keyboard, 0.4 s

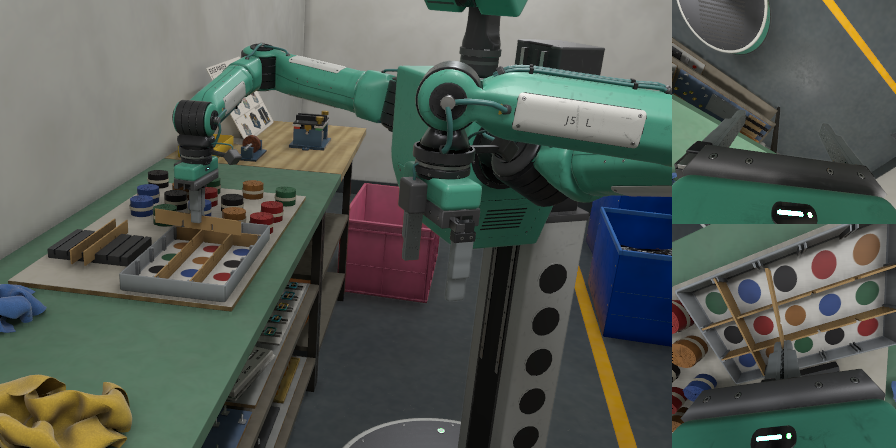R -268 491 1383, 0 100 0, -28 0 -96, 2. L 132 326 768, 0 100 0, 32 0 -95, 110. Base. Camera 594, 2 34 94, 100 -5 0

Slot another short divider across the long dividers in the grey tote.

R> d18 f17 w1 q6 x2
